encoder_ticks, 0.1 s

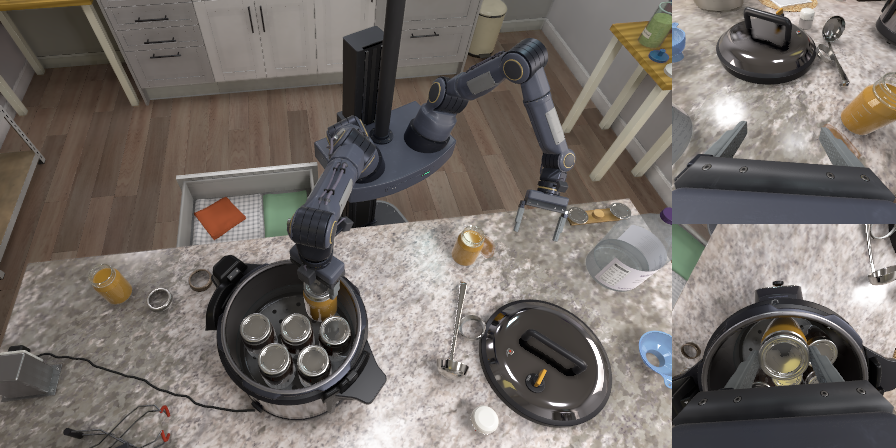R joints 12 44 -66 24 33 109 22, 505 -542 310, 1 1 -100, 92 38 1, 70. L joints -20 43 -41 100 85 46 56, 587 149 99, 51 -56 -66, -74 -67 0, 104. Torso joints 583. Base. Camera 895 -718 1168, -49 28 -82, 50 87 -1
2188,2554,1302,2319,2427,3283,2301,70,1819,2541,1587,3187,3011,2573,2684,104,583,0,0,2048

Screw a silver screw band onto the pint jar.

2144,2566,1247,2410,2444,3227,2268,61,1818,2539,1586,3187,3009,2573,2686,104,583,0,0,2048
